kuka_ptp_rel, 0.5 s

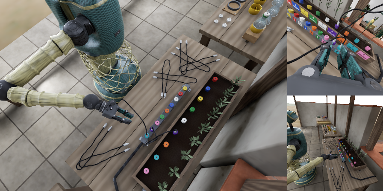R joints 83 99 90 132 46 25 36, 650 -452 132, 88 25 -41, 33 -93 14, 26. Torso joints 523. Camera 931 -605 1100, -28 30 -91, 81 59 -5

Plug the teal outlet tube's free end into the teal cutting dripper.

PTP_REL {A1 0.72, A2 -3.68, A3 10.25, A4 -3.12, A5 35.42, A6 25.45, A7 -29.88}
